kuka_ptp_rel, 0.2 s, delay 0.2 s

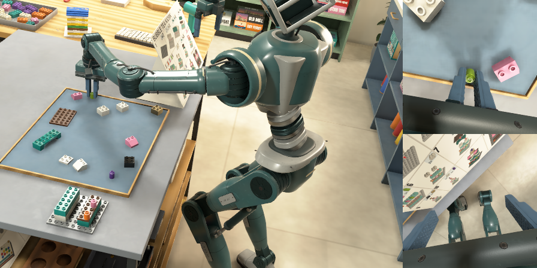R joints 116 26 -91 98 -66 97 -106, 411 -67 249, 0 0 -100, 0 -100 0, 110. L joints 76 43 -74 62 -102 91 -41, 576 352 27, -1 0 -100, 86 52 -1, 14. Torso joints 315. Base. Camera -687 1328 979, 49 -66 -57, -74 -66 13

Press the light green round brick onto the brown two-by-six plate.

L: PTP_REL {A1 -0.37, A2 7.43, A3 1.12, A4 8.77, A5 1.58, A6 1.78, A7 1.29}
L: GRIP(6.2)
